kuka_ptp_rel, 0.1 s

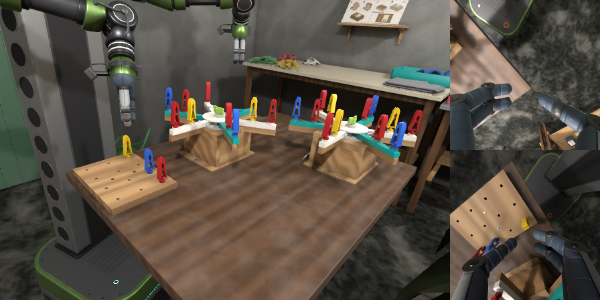R joints -57 -22 98 -39 -88 -70, 245 -92 112, 0 0 -100, -69 73 0, 26, tips 0 -22 146, 12 21 147, -12 21 146. L joints 32 -13 106 -40 -91 -95, 303 440 206, 0 0 -100, -47 88 0, 37, tips 0 28 130, 12 -27 131, -12 -26 131. Torso joints 833. Base. Camera 770 -590 354, -40 82 -42, 89 46 5

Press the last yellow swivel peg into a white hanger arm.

R: PTP_REL {A1 0.01, A2 0.76, A3 -2.51, A4 -0.14, A5 1.38, A6 1.09}
L: GRIP(37.7)
